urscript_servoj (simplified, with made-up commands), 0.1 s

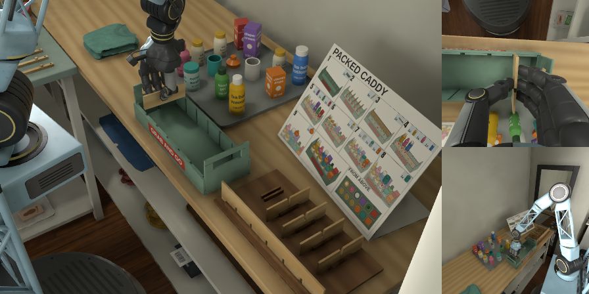R joints 37 19 38 134 -11 32 -70, 497 8 916, -2 11 -99, 19 98 10, 0, tips 0 -13 175, 30 10 177, 0 10 178, -30 10 177. Torso joints 461. Base. Camera -224 -967 1778, 52 53 -67, 72 -70 0
servoj([0.6444, 0.3390, 0.6662, 2.3467, -0.1918, 0.5561, -1.2201])
rq_move(255)
set_thumb([0.000, -0.013, 0.175])
set_index([0.030, 0.010, 0.177])
set_middle([0.000, 0.010, 0.178])
set_ring([-0.030, 0.010, 0.177])
set_torso([0.461])
set_base([0.000, 0.000, 0.0000])

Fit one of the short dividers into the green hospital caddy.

servoj([0.6501, 0.3585, 0.6661, 2.3437, -0.1947, 0.5455, -1.2342])
set_thumb([0.000, 0.010, 0.163])
set_index([0.030, -0.002, 0.173])
set_middle([0.000, -0.002, 0.173])
set_ring([-0.030, -0.002, 0.173])
